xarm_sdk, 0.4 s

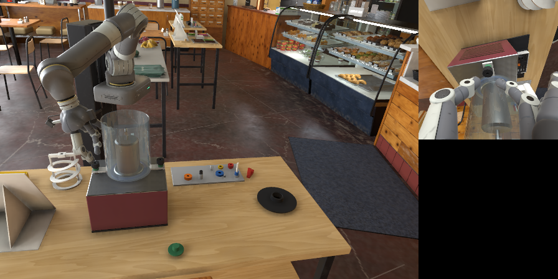R 250 -592 241, 29 6 -96, -16 99 2, 32, tips 0 -29 176, 30 125 157, 0 26 178, -30 124 158. Base. Camera 800 -1384 787, -16 87 -47, 97 21 6
arm.set_servo_cartesian([249.8, -591.9, 241.2, 179.1, 17.0, -171.3])
arm.set_gripper_position(177)
arm.move_thumb(0.0, -28.7, 175.6)
arm.move_index(30.3, 124.9, 156.8)
arm.move_middle(0.0, 26.2, 178.0)
arm.move_ring(-30.3, 124.1, 157.6)
base.move(0.0, 0.0, 0.0)

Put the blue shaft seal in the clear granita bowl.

arm.set_servo_cartesian([245.4, -587.9, 247.1, 179.0, 17.0, -171.3])
arm.set_gripper_position(240)
arm.move_thumb(0.0, -36.7, 175.6)
arm.move_index(30.3, 125.1, 156.7)
arm.move_middle(0.0, 34.2, 178.0)
arm.move_ring(-30.3, 125.0, 157.2)
